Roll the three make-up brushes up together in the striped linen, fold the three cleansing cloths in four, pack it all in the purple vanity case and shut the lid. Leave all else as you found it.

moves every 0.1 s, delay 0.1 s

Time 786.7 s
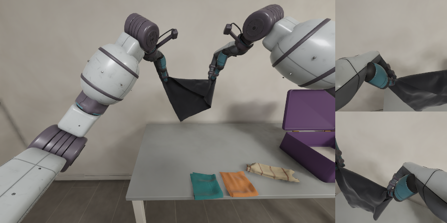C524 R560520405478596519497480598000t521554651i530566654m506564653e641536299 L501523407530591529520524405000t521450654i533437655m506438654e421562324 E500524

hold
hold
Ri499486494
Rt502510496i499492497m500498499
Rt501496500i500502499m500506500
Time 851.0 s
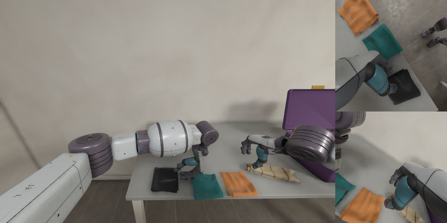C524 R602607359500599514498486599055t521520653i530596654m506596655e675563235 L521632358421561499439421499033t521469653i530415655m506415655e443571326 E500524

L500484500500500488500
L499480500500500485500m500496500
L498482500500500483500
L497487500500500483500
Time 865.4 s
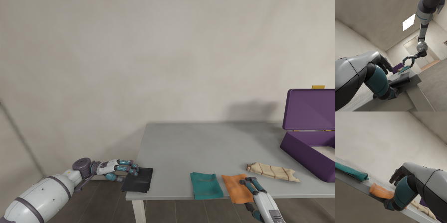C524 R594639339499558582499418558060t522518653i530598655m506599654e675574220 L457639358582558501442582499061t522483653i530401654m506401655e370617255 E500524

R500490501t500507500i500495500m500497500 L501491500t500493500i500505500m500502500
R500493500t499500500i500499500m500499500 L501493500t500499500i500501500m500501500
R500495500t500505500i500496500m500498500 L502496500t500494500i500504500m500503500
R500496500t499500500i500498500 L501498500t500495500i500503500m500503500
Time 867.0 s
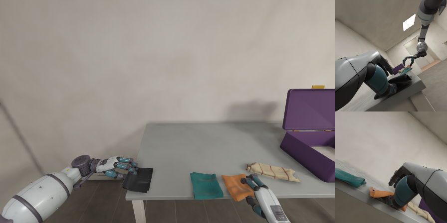C524 R594635340499557582499418557037t522530653i530586655m506589654e676570220 L458635358582558501442582499037t521470653i530413655m506411654e369616255 E500524

R500502499t501510498i500493498m500496499 L500502500t500496500i500506500m500505500
R500502500t500502500i500498500m500498500 L500503500t500495500i500506500m500506500
R500502500t500503500i500496500m500495500 Li500505500
R500502500m500492501 L500502500t500497500i500505500m500505500
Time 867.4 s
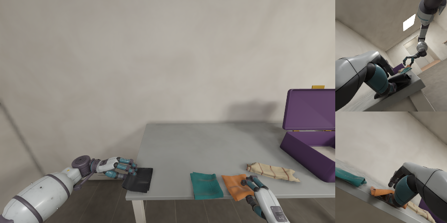C524 R594635339499557582499418557028t522535653i530581654m506585654e676571220 L458636358582558501442582499026t522466653i530420655m506418654e369616255 E500524

Rt499502500i500496500m500495500 Lt500497500i500503500m500505500
Rt500503500i500497500m500495500 Lt500497500
Rt500505500i500496500m500495499 Lt500497500i500502500m500504500
Rt500503500i500496500m500495500 Lt500496500i500504500m500505500
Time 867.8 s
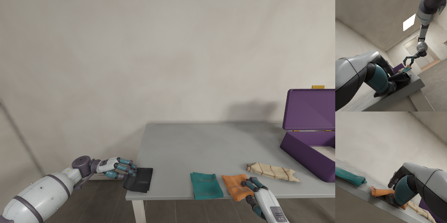C524 R594636339499557582499418557020t522537653i530577654m506578654e676571220 L458636358582558501442582499019t522462653i530424655m506423654e369616255 E500524

R500501500t500503500i500496500m500496500 L499500500
Rt500503500i500497500 Lt500496500
Rt500503500 Lt500499500i500502500
Rt500501500 Lt500493498i500506498m500502499
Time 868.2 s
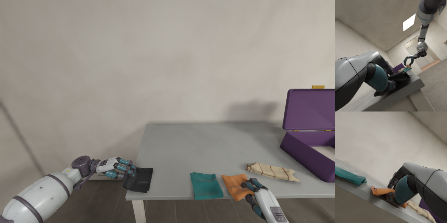C524 R594636339499557582499418557011t522541653i530573654m506573654e676571220 L458636358582558501442582499010t522458653i530428655m506427654e369616255 E500524

Rt500506498i500495498m500497499 Lt499498500i500500499m499500500
Rt499500500i500500501m500499500 Lt500497499i500502499m500501499
Rt500501500i500501500 Lt500496499i500503499m500502499
Rt500505499i500497499m500499499 Lt501493498i500506499
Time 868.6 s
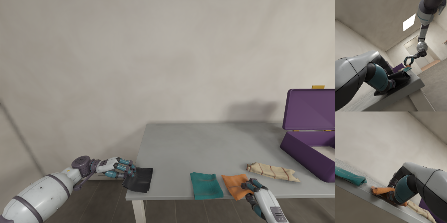C524 R594636339499557582499418557007t521544652i530571654m506571654e676571220 L458636358582558501442582499005t522455652i530430654m506429654e369616255 E500524

Rt500499501i500498500m500499500 Lt501492497i500506498m500503499
Rt500501501i500497501m500496501 Lt502484494i500511496m500505498
Rt500501501i500498501m500497501 Lt502480493i499514495m500506498
Rt500504500i500495500m500495500 Lt502480493
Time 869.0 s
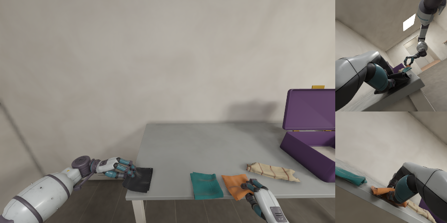C524 R594636339499557582499418557004t521544653i530569655m506569655e676571220 L458636358582558501442582499000t522452651i530433653m506431653e369616255 E500524

Rt500505500i500494500m500494500 Li499514494m501505498
Rt500505500i500494500 Lt503479492i500516494m501506498
Ri500493499m500494500
Rt501514496i499489496m500495497
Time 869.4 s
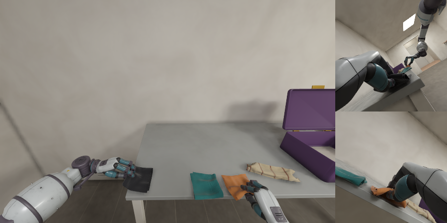C524 R594636339499557582499418557001t521544655i530566656m506565656e676571220 L458636358582558501442582499000t522452652i530433654m506432653e369616255 E500524

Rt502525492i499483494m501491496 Lm500506498
Rt503533487i498478491m501489494 Li498516493
Lt503478491m500506497
Lm500506497
Ri494481492
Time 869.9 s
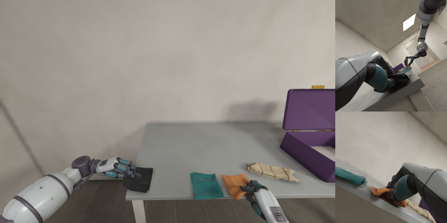C524 R594636339499557582499418557000t521545655i534562655m505565656e676571220 L458636358582558501442582499000t521452652i530433654m506433653e369616255 E500524

Ri494483492
hold
hold
Ri497482492
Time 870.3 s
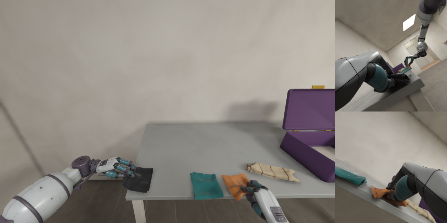C524 R594636339499557582499418557000t518544654i531561654m505565656e676571220 L458636358582558501442582499000t521452652i530433654m505433653e369616255 E500524

Ri498482492
R500496501499500500500 L501497500500500501500
R500489503496500500500i495484493 L503490500500500504500
R500480506492500500500 L505482499500500508500
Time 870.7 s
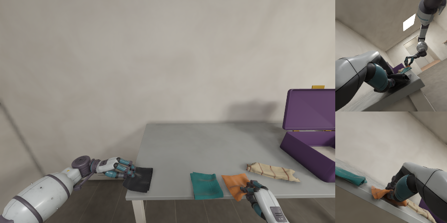C524 R594636339499558581499419558000t518544654i534560654m505565656e676571220 L458636358581558501442582499000t521452652i530433654m505433653e369616255 E500524

R500474508488500500500 L508476499500500511500
R500471510487500500500i501482492 L510473500500500512500
R500471512486500500500 L511472501500500513500
R500473514486500500500 L513474501500500513500
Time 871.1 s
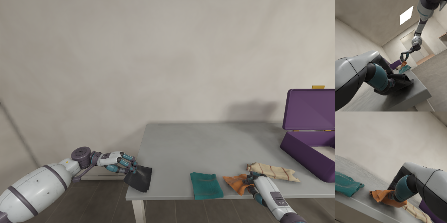C524 R594626343499569572499428569000t516544654i528561654m505565656e678560221 L461627358572569501431572499000t521452652i530433654m505434653e364608258 E500524

R501473516486500500500 L515475501500499513500
R501474517486500500500i495486494 L517476502500499513500
R500474517486500501500 L517476503500500513500
R499475517487500501500 L516477504500500513500
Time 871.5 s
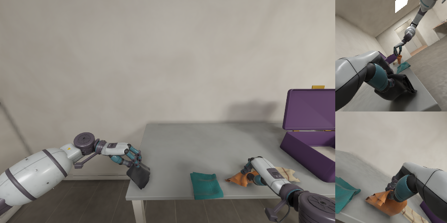C524 R594616348500583556499444583000t517544654i534557653m505565656e679554222 L466617358558582501418558498000t521452652i530433654m505434653e361597264 E500524

R499476516489500500500i493489495 L515477504500500512500
R498476514491500500500e498508514 L514476503500500510500
R497475512493500500500i494487494 L512475503500500507500
R495474512495500500500i497485493 L510474504500500505500
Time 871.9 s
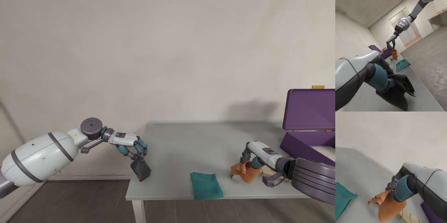C524 R593606355500591542499458591000t515545654i532559654m505565656e677558227 L472608360542591500409542498000t521452652i530433654m505434653e362588273 E500524

R493476512495500500500 L510475504500500505500
R491475512495500500500 L510474505501500505500
R489475512495500500500 L510473505501500505500
R488475512496500500500 L509473505500500505500
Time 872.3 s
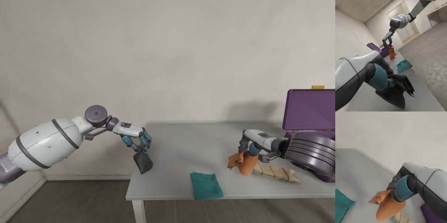C524 R590595359500594535498465594000t514545654i529560654m505565656e675563236 L476597362535594501406535498000t521452652i530433654m505434653e365582281 E500524

R487475512496500500500 L508473505500500505500
R486474511496500500500 L507473506500500504500
R485474511495500500500 L507472506500500504500
R484475510495500500500 L507474505500500505500
